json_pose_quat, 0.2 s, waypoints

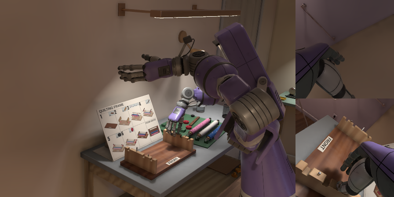R 428 -274 107, 1 -1 -100, 27 96 -1, 25, tips 16 27 124, 21 68 126, 4 68 126, -13 68 121. L 405 303 589, 96 -27 0, -26 -93 28, 96, tips 15 12 123, 21 -106 124, 4 -106 125, -13 -107 122. Base. Camera -84 1256 805, 39 -87 -30, -90 -42 4
{"right": {"position": [0.428, -0.274, 0.107], "rotation": [0.004, 0.134, 0.991, -0.007], "gripper": 0.025, "thumb": [0.016, 0.027, 0.124], "index": [0.021, 0.068, 0.126], "middle": [0.004, 0.068, 0.126], "ring": [-0.013, 0.068, 0.121]}, "left": {"position": [0.405, 0.303, 0.589], "rotation": [0.192, 0.709, 0.003, 0.679], "gripper": 0.096, "thumb": [0.015, 0.012, 0.123], "index": [0.021, -0.106, 0.124], "middle": [0.004, -0.106, 0.125], "ring": [-0.013, -0.107, 0.122]}, "base": [0.000, 0.000, 0.000]}

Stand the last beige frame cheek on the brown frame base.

{"right": {"position": [0.427, -0.277, 0.088], "rotation": [0.001, 0.132, 0.991, 0.000], "gripper": 0.033, "thumb": [0.014, 0.020, 0.126], "index": [0.021, 0.067, 0.126]}, "left": {"position": [0.407, 0.301, 0.590]}}
